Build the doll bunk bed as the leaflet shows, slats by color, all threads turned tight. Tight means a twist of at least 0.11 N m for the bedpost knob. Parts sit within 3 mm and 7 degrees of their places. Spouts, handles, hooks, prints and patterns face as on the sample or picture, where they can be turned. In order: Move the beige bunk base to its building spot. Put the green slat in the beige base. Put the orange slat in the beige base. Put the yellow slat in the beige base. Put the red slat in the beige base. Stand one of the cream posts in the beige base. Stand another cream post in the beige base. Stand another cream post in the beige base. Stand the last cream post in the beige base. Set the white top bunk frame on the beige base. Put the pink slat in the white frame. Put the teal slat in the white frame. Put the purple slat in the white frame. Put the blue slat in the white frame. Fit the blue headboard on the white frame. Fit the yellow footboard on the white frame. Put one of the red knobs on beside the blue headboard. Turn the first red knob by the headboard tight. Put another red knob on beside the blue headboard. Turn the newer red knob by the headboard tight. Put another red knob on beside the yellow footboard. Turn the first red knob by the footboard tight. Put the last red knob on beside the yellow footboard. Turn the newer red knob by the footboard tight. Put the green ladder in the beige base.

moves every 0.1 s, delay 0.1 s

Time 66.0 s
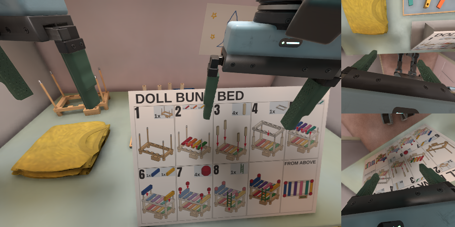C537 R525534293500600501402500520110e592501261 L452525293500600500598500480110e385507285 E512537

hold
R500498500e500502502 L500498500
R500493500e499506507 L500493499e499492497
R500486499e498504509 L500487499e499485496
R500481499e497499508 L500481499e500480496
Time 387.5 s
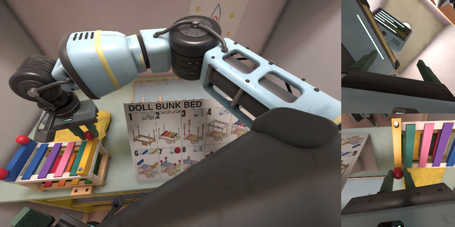C549 R431593307499600501401499486026e506529321 L459556248518402509407486534110e454620166 E470550

R499501500500550500500
R499501499500553500500
R499501500500554500500
R499501500500554500500
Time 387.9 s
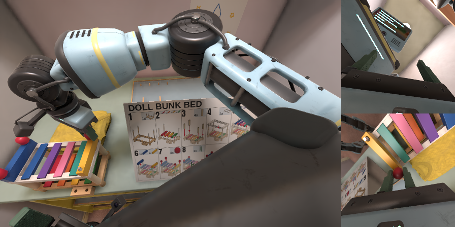C549 R431593307499600501417499556026e506528321 L459556248518402509407486534110e454620166 E470550

R499501500500554500500e499491497
R499501500500554500500
R499501500500555500500
R499501500500554500500
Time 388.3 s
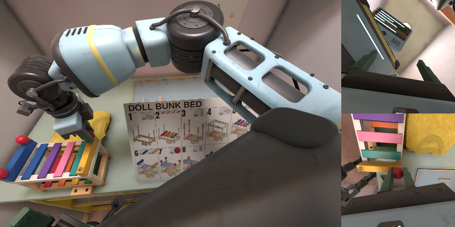C549 R431593307500600501483499599026e505524320 L459556248518402509407486534110e454620166 E470550

R499501500500554500500
R499501500500554500500
R499501500500554500500
R499501500500554500500
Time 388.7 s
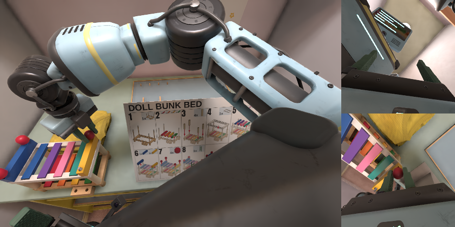C549 R431593307500600501559500581026e505522319 L459556248518402509407486534110e454620166 E470550

R499501500500554500500e497490495
R500501500500554500500
R500501500500554500500
R500501500500555500500
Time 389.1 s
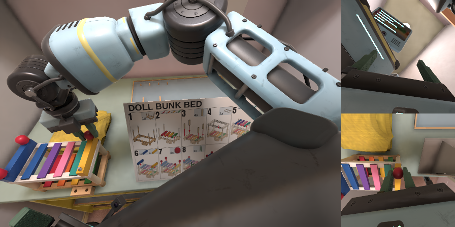C549 R431593307499600500599501514026e504518317 L459556248518402509407486534110e454620166 E470550

R500501500500554500500
R500502500500554500500
R500502500500553499500
R500502500500545499500
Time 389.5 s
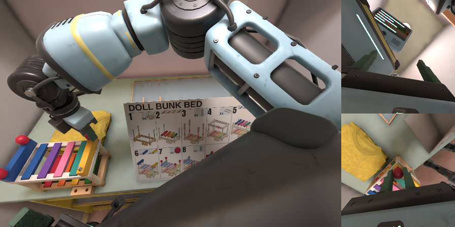C549 R430593307499600501578501438026e503514314 L459556248518402509407486534110e454620166 E470550

R500502500500535500500
R501502500500520500500
hold
hold
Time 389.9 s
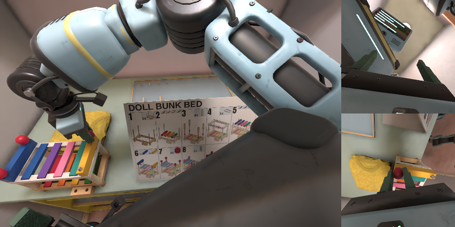C549 R431593307499600501545501411026e503512313 L459556248518402509407486534110e455620166 E470550

R500500500500500500500
hold
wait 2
R500500500500499500510
R500500500500500500509
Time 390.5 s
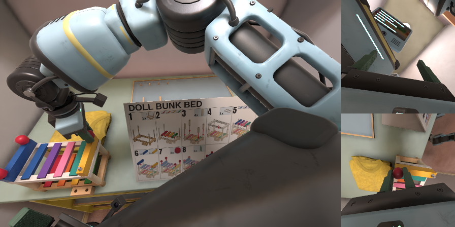C549 R431593307499600501545501411034e503512313 L459556247518402509407486534110e454620166 E470550

hold
hold
R500500500500498500500
R500501500500485500500
